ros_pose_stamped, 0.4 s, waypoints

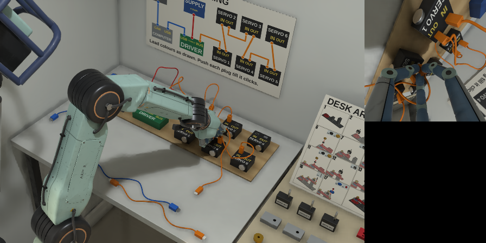R 565 -104 73, 65 5 -76, 76 4 65, 17, tips 0 -22 145, 12 -7 143, -11 -7 142. Base. Camera -564 -673 1152, 66 40 -64, 56 -83 5
pose: {position: {x: 0.5646, y: -0.1042, z: 0.0728}, orientation: {x: 0.642, y: 0.683, z: 0.256, w: 0.235}}
gripper: {position: 0.0166}
thumb: {thumb_x: 0.0000, thumb_y: -0.0224, thumb_z: 0.1453}
index: {index_x: 0.0115, index_y: -0.0066, index_z: 0.1427}
middle: {middle_x: -0.0115, middle_y: -0.0068, middle_z: 0.1424}
base: {forward: 0.0000, left: 0.0000, turn_left: 0.000}

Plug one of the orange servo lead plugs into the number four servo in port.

pose: {position: {x: 0.5660, y: -0.1036, z: 0.0611}, orientation: {x: 0.644, y: 0.684, z: 0.255, w: 0.230}}
gripper: {position: 0.0314}
thumb: {thumb_x: 0.0000, thumb_y: -0.0221, thumb_z: 0.1452}
index: {index_x: -0.0218, index_y: -0.0116, index_z: 0.1184}
middle: {middle_x: 0.0219, middle_y: -0.0107, middle_z: 0.1194}
base: {forward: -0.0001, left: 0.0001, turn_left: 0.000}
